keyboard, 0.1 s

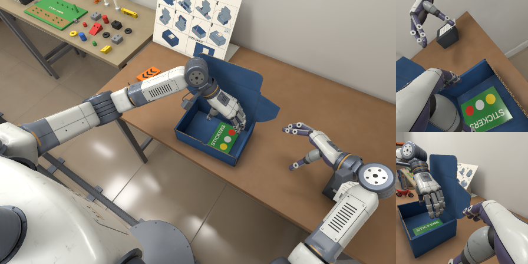R 248 637 307, -63 75 22, -5 -33 94, 96, tips 15 -12 123, 21 104 125, 4 106 125, -12 107 122, -28 104 102. L 58 692 432, 0 100 1, -89 0 46, 96, tips 15 12 123, 21 -106 124, 4 -107 125, -13 -107 121, -28 -104 102. Base. Camera 1588, -4 86 50, 100 5 0

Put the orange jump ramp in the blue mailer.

L> a11 w4 q4
